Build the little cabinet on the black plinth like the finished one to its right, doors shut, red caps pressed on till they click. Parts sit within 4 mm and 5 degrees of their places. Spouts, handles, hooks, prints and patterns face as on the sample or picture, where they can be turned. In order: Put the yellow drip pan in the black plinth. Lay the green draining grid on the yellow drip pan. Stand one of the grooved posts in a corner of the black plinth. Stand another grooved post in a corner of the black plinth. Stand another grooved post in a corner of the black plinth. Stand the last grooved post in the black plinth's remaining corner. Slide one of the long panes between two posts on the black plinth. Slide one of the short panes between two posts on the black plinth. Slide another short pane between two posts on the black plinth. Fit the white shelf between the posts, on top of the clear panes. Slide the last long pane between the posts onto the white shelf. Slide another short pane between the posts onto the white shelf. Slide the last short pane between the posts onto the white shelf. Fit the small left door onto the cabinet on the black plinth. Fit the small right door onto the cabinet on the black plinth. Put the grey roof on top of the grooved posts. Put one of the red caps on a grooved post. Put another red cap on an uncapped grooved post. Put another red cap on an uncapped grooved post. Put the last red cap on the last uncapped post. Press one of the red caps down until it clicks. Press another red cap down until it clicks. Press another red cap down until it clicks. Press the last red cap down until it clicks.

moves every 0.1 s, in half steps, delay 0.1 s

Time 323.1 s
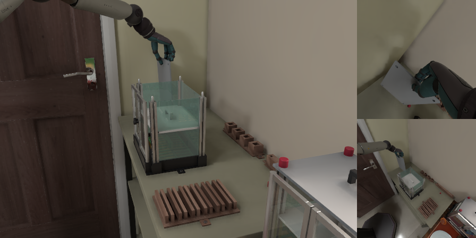C521 R483560582508600504585491551002t515540623i519559626m504556624r487556621l473570609e392487507

R491506495500490500500
R487516491500482502500
R483524488500476502500
R480526484502478500500
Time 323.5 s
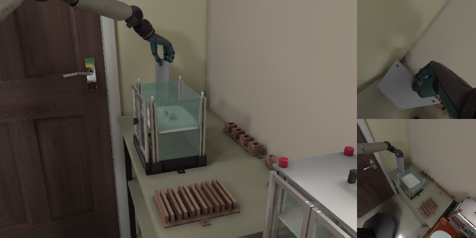C521 R482562582507600504582492556002t515541623i519559626m504556625r487556621l473570609e393487506

R476522484504482496500
R472516483505490491500
R466514483507496487500
R458512476510502483500
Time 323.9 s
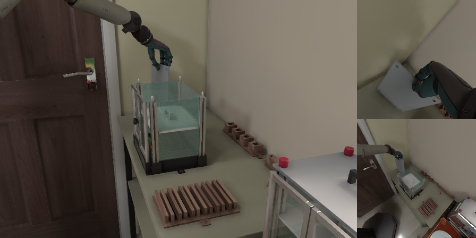C521 R479566580509599507576489563002t515541623i519559626m504556625r487556621l473570609e394483501

R447512471516506476500
R438516466517508472500
R434520462519510470500t499501501m499499501
R434526460519510470500
